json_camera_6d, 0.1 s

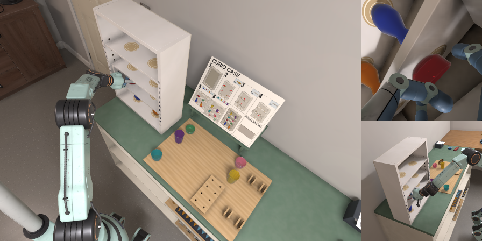R -288 -220 1206, 50 -10 86, 45 -82 -36, 71, tips 0 28 102, 44 26 147, -44 25 146. Base. Camera 1071, 7 -57 -82
{"arm": {"position": [-0.288, -0.220, 1.206], "rotation": [-0.740, -0.569, 0.358, 0.454, -0.816, -0.358], "gripper": 0.071, "thumb": [0.000, 0.028, 0.102], "index": [0.044, 0.026, 0.147], "middle": [-0.044, 0.025, 0.146]}, "base": [0.000, 0.000, 0.000]}

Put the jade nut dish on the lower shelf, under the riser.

{"arm": {"position": [-0.295, -0.215, 1.201], "rotation": [-0.740, -0.571, 0.356, 0.452, -0.814, -0.366], "gripper": 0.070, "thumb": [0.000, 0.028, 0.102], "index": [0.043, 0.025, 0.147], "middle": [-0.044, 0.025, 0.146]}, "base": [0.000, 0.000, 0.000]}
